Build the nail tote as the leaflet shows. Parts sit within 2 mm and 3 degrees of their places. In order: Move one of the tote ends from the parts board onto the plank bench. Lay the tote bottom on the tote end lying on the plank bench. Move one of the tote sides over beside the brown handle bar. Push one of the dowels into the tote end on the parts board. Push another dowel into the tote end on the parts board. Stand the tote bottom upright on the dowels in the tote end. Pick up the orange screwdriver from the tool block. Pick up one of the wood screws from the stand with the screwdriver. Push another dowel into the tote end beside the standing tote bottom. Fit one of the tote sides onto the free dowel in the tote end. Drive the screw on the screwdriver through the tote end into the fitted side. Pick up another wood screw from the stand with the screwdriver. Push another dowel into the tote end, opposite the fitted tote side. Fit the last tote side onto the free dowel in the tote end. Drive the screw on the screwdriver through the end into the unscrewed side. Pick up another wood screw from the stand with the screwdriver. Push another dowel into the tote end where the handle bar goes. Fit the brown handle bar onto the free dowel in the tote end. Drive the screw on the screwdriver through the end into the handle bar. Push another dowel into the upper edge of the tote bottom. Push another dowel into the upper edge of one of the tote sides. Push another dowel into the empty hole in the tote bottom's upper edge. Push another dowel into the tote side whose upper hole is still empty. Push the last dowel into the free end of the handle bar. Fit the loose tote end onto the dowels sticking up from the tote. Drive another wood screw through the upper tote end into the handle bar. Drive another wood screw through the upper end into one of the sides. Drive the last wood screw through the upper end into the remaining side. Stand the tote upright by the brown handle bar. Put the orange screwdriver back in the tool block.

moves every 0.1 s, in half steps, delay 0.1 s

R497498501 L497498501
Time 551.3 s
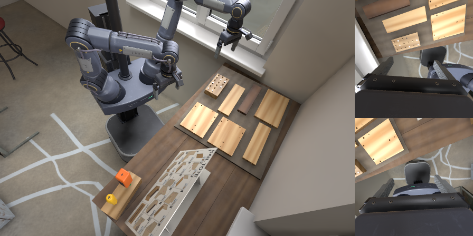C557 R507676401500600500420500440110e429610405 L579661461500600500420500441110e516609507

R497494501 L497494501
R497482501e500482500 L496480500e500482500
R496464500e500464500 L496464500e500464500
R496450500e500454500 L497448501e500454500
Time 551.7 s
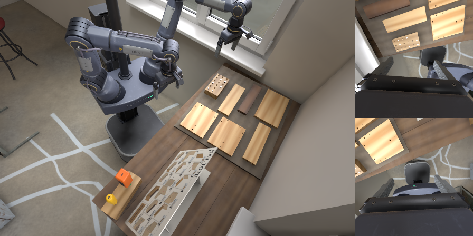C557 R507674401500600500420500440110e429609405 L579658461500600500420500441110e516608507

R496446500e500456500 L497444501e503456499
R497450501e500458500 L498448499e503458499
R498456499e500458500 L496456499e501458498
R498456499e500456500 L496458500e500456500
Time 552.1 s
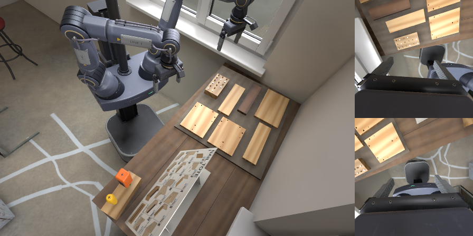C557 R507665401500600500420500440110e428600405 L579649461500600500420500441110e516599507

R497458501e500456500 L497458501e500456500
R497466501e501456498 L497464501e500456500
R497480501e501470498 Le500470500
L496494500
